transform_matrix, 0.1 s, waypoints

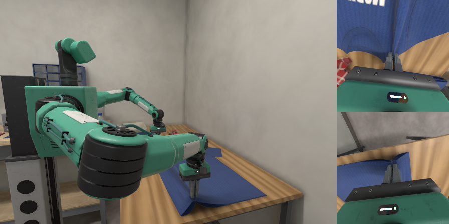R 548 -355 69, 0 0 -100, -100 0 0, 4. L 544 272 70, 0 0 -100, -100 0 0, 4. Base. Camera 293 -864 477, 28 95 -15, 96 -28 1
right matrix: -0.004 -1.000 -0.003 0.548 -1.000 0.004 0.000 -0.355 0.000 0.003 -1.000 0.069; gripper: 0.004
left matrix: 0.001 -1.000 0.001 0.544 -1.000 -0.001 -0.001 0.272 0.001 -0.001 -1.000 0.070; gripper: 0.004
base: 0.000 0.000 0.000

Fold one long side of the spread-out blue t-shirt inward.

right matrix: -0.001 -1.000 -0.001 0.576 -1.000 0.001 -0.002 -0.356 0.002 0.001 -1.000 0.124; gripper: 0.002
left matrix: 0.005 -1.000 -0.001 0.573 -1.000 -0.005 0.004 0.273 -0.004 0.001 -1.000 0.124; gripper: 0.000
